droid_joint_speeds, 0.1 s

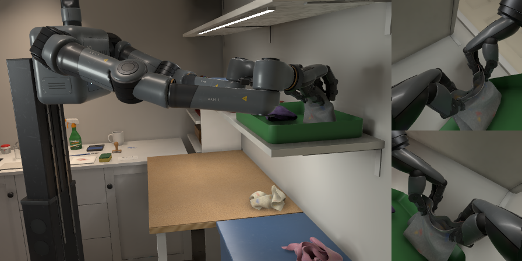R joints 60 34 -33 29 -46 39 94, 842 -209 1327, 54 41 -74, 59 45 67, 1, tips 16 31 125, 24 48 124, 6 48 125, -12 46 120. L joints 67 0 -49 40 -24 -36 79, 818 -122 1322, 66 -10 -74, -73 13 -67, 0, tips 19 -30 124, 24 -47 124, 6 -47 124, -12 -43 119. Torso joints 932. Base. Camera 624 -1211 1463, -13 97 -22, 99 12 -4

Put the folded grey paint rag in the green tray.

[-0.15, 0.21, -0.19, 0.34, -0.19, -0.08, 0.40, 1.00, 0.005, 0.035, -0.020, 0.000, -0.015, -0.013, 0.000, -0.005, -0.010, 0.000, 0.000, 0.000, -0.16, -0.01, 0.05, 0.28, 0.30, -0.25, -0.39, 1.00, 0.000, 0.000, 0.000, 0.000, 0.000, 0.000, 0.000, 0.000, 0.000, 0.000, 0.000, 0.000, 0.000, 0.000, 0.000, 0.00]
